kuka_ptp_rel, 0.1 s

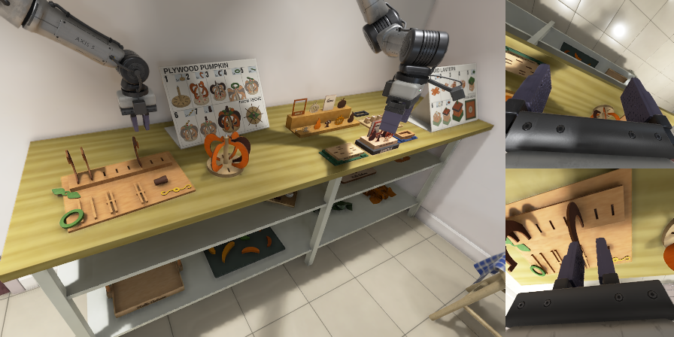R joints -50 54 -57 116 -23 -54 98, -141 -277 163, -5 -1 -100, 23 97 -2, 20. L joints 26 34 -53 109 40 -93 -119, 413 164 280, 5 -4 -100, 12 -99 4, 94. Torso joints 664. Base. Camera 612 -541 555, -57 58 -59, 67 74 7

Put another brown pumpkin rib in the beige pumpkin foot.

R: PTP_REL {A1 -0.41, A2 0.26, A3 0.25, A4 -1.56, A5 -1.66, A6 1.88, A7 0.98}
